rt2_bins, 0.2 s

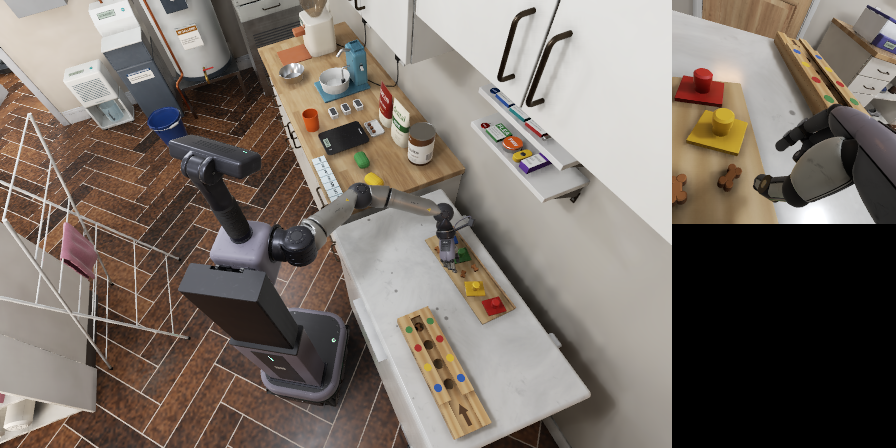R 206 -657 78, -10 -41 -91, -98 18 3, 19, tips 12 18 104, 13 61 106, 6 37 62, -8 34 55. Base. Camera -449 -487 1267, 54 20 -82, 18 -98 -12

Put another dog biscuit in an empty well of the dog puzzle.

0 130 127 124 128 128 127 197 128 128 128 128 128 128 128 128 128 128 128 128 128 128 128
